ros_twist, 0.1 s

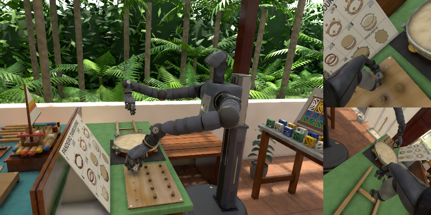R 597 -225 128, 0 0 -100, -20 98 0, 38, tips 15 20 124, 24 73 125, 6 73 125, -10 40 66, -22 39 59. L 601 377 27, 0 0 -100, -100 3 0, 16, tips 15 -31 124, 24 -62 126, 6 -62 125, -10 -40 59, -21 -40 54. Base. Camera 652 1300 581, -17 -95 -26, -99 17 4

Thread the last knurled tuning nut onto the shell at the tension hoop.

right_twist: {linear: {x: 0.000, y: 0.000, z: 0.000}, angular: {x: 0.00, y: 0.00, z: 0.00}}
right_gripper: {position: 0.038}
right_thumb: {thumb_x: 0.000, thumb_y: 0.000, thumb_z: 0.000}
right_index: {index_x: 0.000, index_y: 0.000, index_z: 0.000}
right_middle: {middle_x: 0.000, middle_y: 0.000, middle_z: 0.000}
right_ring: {ring_x: 0.000, ring_y: 0.000, ring_z: 0.000}
right_little: {little_x: 0.000, little_y: 0.000, little_z: 0.000}
left_twist: {linear: {x: 0.000, y: 0.002, z: 0.188}, angular: {x: 0.00, y: 0.00, z: 0.00}}
left_gripper: {position: 0.001}
left_thumb: {thumb_x: 0.000, thumb_y: 0.000, thumb_z: 0.000}
left_index: {index_x: 0.000, index_y: 0.000, index_z: 0.000}
left_middle: {middle_x: 0.000, middle_y: 0.000, middle_z: 0.000}
left_ring: {ring_x: 0.000, ring_y: 0.000, ring_z: 0.000}
left_little: {little_x: 0.000, little_y: 0.000, little_z: 0.000}
cmd_vel: {linear: {x: 0.000, y: 0.000}, angular: {z: 0.00}}
